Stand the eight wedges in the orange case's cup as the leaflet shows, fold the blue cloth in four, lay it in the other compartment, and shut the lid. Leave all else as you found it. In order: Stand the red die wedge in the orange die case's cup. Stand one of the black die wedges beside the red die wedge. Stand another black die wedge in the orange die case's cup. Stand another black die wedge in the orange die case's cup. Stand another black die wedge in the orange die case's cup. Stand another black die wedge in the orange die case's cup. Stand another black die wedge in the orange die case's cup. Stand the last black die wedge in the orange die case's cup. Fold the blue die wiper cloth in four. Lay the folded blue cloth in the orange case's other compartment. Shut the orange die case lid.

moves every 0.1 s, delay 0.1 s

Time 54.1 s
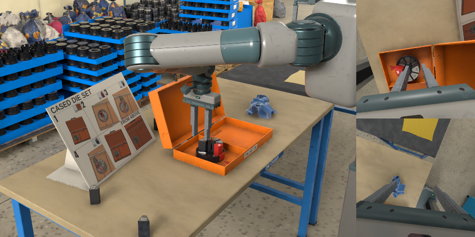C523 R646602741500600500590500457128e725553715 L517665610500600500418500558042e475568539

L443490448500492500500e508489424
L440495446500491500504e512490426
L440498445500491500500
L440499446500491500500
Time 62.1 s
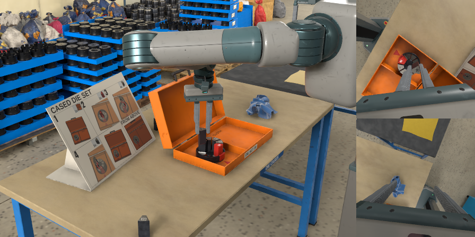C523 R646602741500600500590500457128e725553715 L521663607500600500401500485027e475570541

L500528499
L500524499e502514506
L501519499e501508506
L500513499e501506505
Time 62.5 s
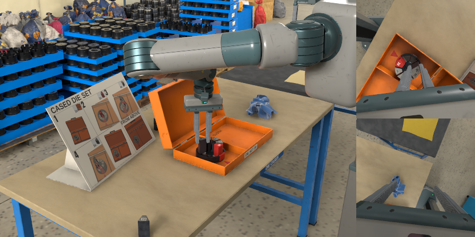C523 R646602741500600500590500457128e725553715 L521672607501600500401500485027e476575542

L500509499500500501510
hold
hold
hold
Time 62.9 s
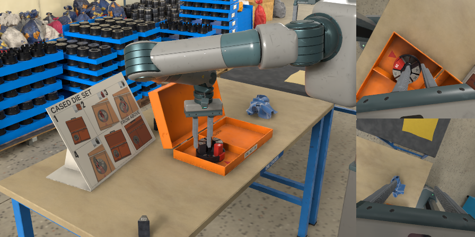C523 R646602741500600500590500457128e725553715 L521675607500600500401500485037e476576543

L500498499
L500488499
L499476496500499500500
L495464485500494500503
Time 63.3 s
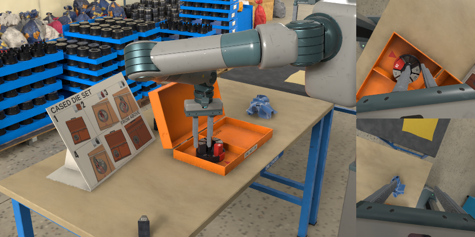C523 R646602741500600500590500457128e725553715 L520673607500600500401500485037e476575542

L489459471500488500505
L481467452500480500500e503479435
L475479438500474500500e509484417
L472490427500470499500e519492406
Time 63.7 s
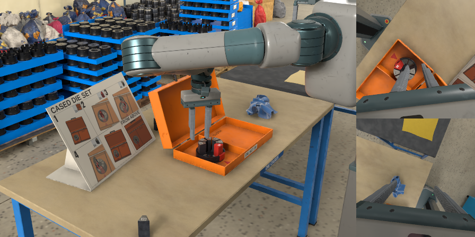C523 R646602741500600500590500457128e725553715 L516662595500600500406500467042e476568524

L470495425500468500504e527496403
L470498424500467500500e535497404
L470500424499467500500
L470501424499467500500
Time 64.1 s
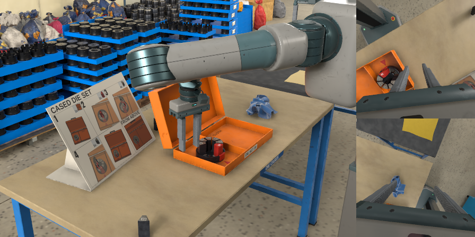C523 R646601741500600500590500457128e725553715 L506661571500600501424500435046e487567492

L470501424499467500504
L470501424500467500500
L470502424500467501500
L470503424499467501500
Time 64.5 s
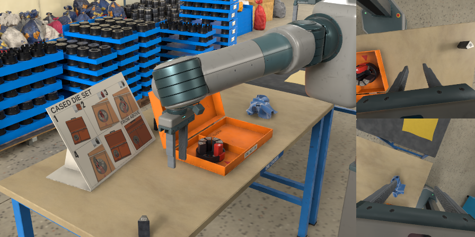C523 R646601741500600500590500457128e725553715 L496661546501600501453501412050e506566466

L469503424499467501500e555499453
L469503425499467500500e551500460
L470504425500469500500e549503466
L470507425500477500500e542501473
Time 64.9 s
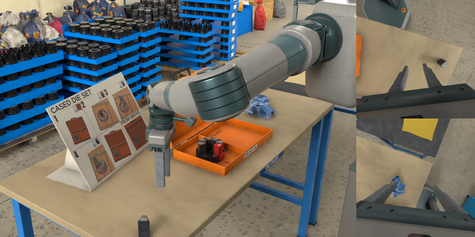C523 R646601741500600500590500457128e724553715 L486662522500600500488500401050e524566451

L472510428499486501500e535501479
L478516444499494501500
L486521463
L493518482
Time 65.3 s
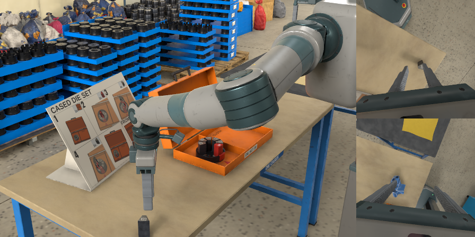C523 R646601741500600500590500457128e724553715 L478667502500600500500500400050e532566446

hold
L500503497
hold
hold
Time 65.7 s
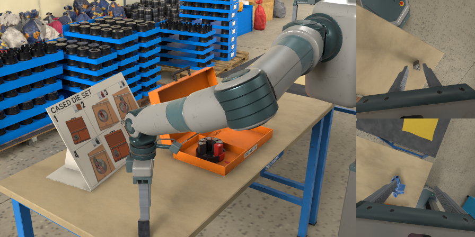C523 R645601741500600500590500457128e724553715 L477670500500600500500500400050e532566446

hold
hold
L501499501
hold
L501499501
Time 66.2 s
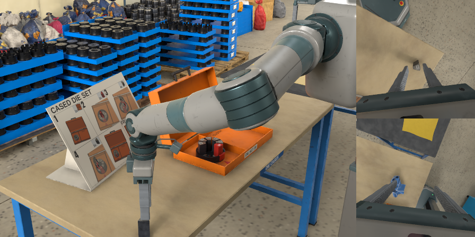C523 R645601741500600500590500457128e724553715 L477670500500600500500500400050e532566446

hold
hold
L501508499
L501517497
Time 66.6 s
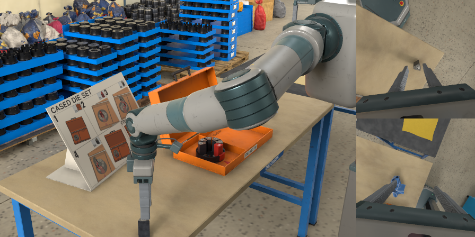C523 R645601741500600500590500457128e724553715 L477670501500600500500500400050e532566446

L501521497
L501519498
L501513499
L501507499500500500460
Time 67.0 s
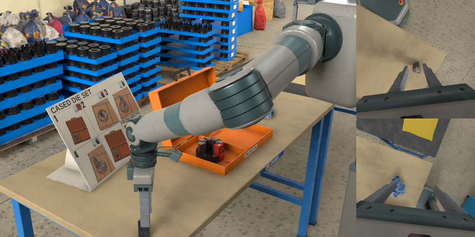C523 R645601741500600500590500457128e724553715 L477677500500600500500500400050e529566448

L501503499500500500460
L501500499500500500467
L501500500
L501497502
L505483512e503501498
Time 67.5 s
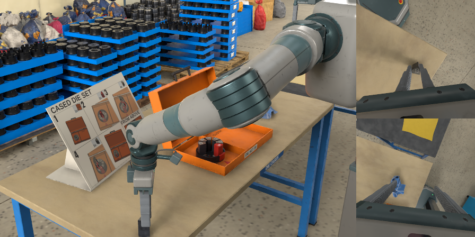C523 R646601741500600500590500457128e724553715 L477678500500600500500500400027e528566448

L511467527e503501498
L518462546500504500500e494500503
L524467561500509500500e479499513
L527475571500513500500e466501522
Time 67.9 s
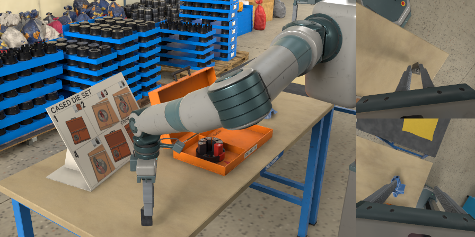C523 R645601741500600500590500457128e724553715 L481669509500600500498500400027e527566449

L528481575501515500500
L528484575501516500500
L529485575501516499500
L530485575501516499500
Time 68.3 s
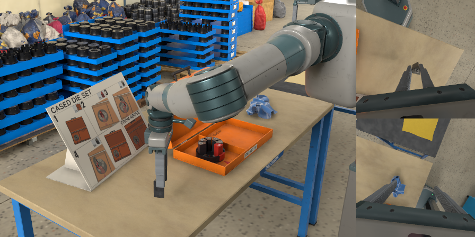C523 R645601741500600500590500457128e724553715 L489663534499600500482499402027e512566460

L530486575500516499500
L530487576500516500500
L530487576500517500500e444497577
L531488575501516500500e450496583
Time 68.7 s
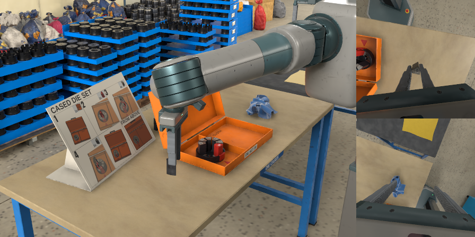C523 R645601741500600500590500457128e724553715 L498659559500600499464499407027e493566481

L533488574501516500500e455494589
L535488573501516500500e461493592
L538489572501516500500e469496597
L543492568501512500500e476497597
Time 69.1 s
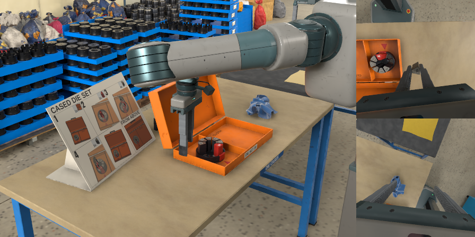C523 R645602741500600500590500457128e725553715 L508656583500600500448499415027e479564511

L547497561e484501594
L541507541
L531514522
L517514506
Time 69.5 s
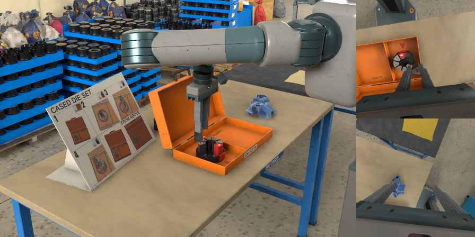C523 R646602742500600500590500457128e725553715 L522656602499600499441499419027e475566536

hold
L502502498
hold
hold
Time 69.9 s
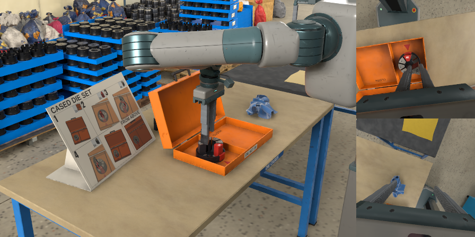C523 R646601741500600500590500457128e725553715 L525659603500600500441500419027e475568538

L500505498500501500500
L501511497
L501520496
L500526498500500500500
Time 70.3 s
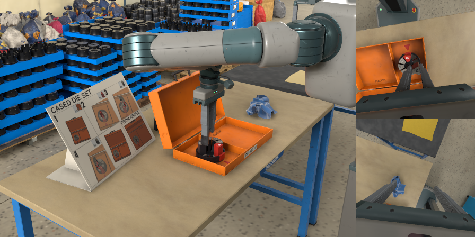C523 R646602741500600500590500457128e725553715 L525661602500600500440500420027e475570538

L500529498
L500528499e502516506
L501523499e501511505
L500519499
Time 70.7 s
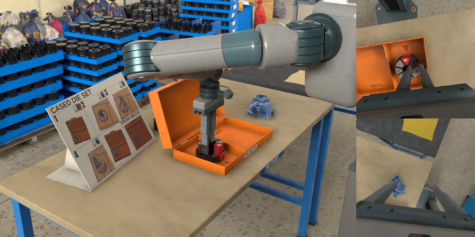C523 R646602741500600500590500457128e725553715 L525671602500600500441500420027e476576539

L500513498
L500509499500500500510
hold
hold
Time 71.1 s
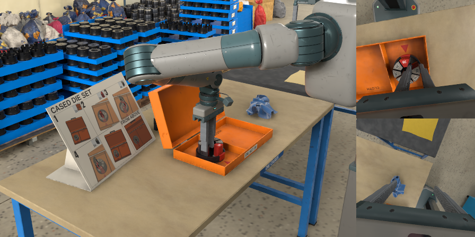C523 R646602741500600500590500457128e725553715 L525675602500600500441500420037e476578540

hold
L500498498
L500488498
L500474499500500500503
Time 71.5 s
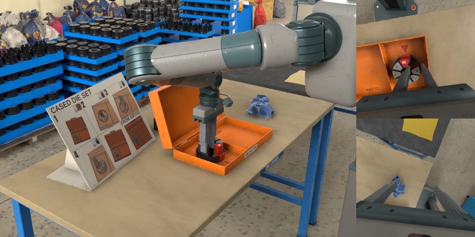C523 R646602741500600500590500457128e725553715 L525675602500600500441500420037e476577540

L499454501
L497437505500501500500e497461498
L491428513500502500500e497454501
L485426521500503500500e499452504
